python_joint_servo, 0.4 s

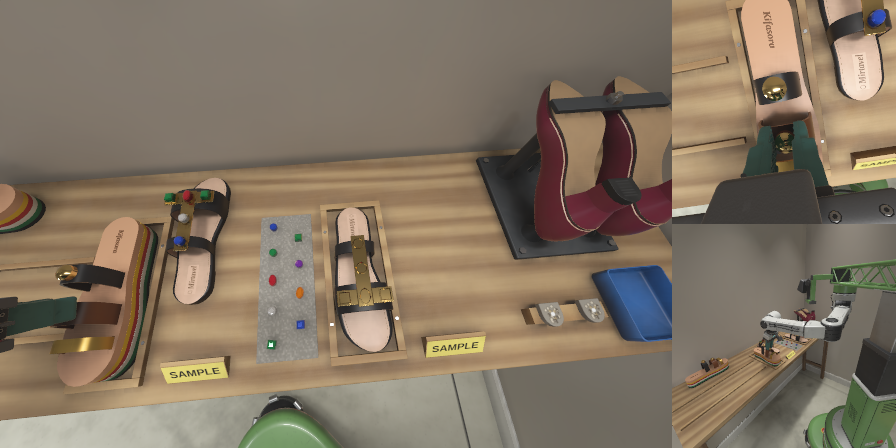R joints -149 87 89 94 -90 -75 11, 283 520 117, 20 19 -96, 71 -71 0, 19. Torso joints 404. Base. Head 40 66. Camera 488 233 441, 31 26 -91, 64 -77 0
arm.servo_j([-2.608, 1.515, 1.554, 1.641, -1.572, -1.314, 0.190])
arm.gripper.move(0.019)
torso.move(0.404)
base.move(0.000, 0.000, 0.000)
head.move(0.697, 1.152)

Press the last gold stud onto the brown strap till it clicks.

arm.servo_j([-2.608, 1.512, 1.555, 1.640, -1.569, -1.312, 0.191])
arm.gripper.move(0.034)
